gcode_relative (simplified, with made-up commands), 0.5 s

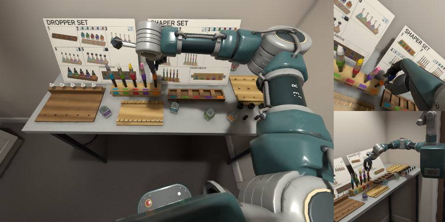R 586 -82 153, 6 1 -100, 94 -35 5, 9, tips 15 37 123, 23 60 124, 6 61 124, -10 43 56, -22 42 51. Base. Camera 121 -21 532, 53 -14 -83, -25 -97 0

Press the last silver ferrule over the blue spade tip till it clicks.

G91 G1 X0.3 Y0.3 Z8.5 A0.0 B0.0 C0.0 S0.0
